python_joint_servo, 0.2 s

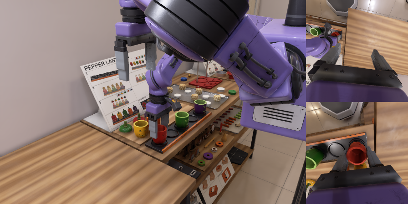R joints 107 -5 57 87 -50 -68 108, 421 87 865, 0 0 -100, 13 99 0, 55. L joints 162 60 44 120 -16 -115 78, 383 259 1153, 0 0 -100, 13 99 0, 94. Torso joints 758. Base. Camera 31 760 1341, 48 -77 -42, -86 -52 -2
right.servo_j([1.861, -0.087, 1.000, 1.525, -0.876, -1.191, 1.883])
right.gripper.move(0.055)
left.servo_j([2.824, 1.056, 0.774, 2.095, -0.275, -2.014, 1.365])
left.gripper.move(0.094)
torso.move(0.758)
base.move(0.000, 0.000, 0.000)

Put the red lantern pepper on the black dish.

right.servo_j([1.848, -0.095, 0.990, 1.514, -0.884, -1.180, 1.879])
right.gripper.move(0.052)
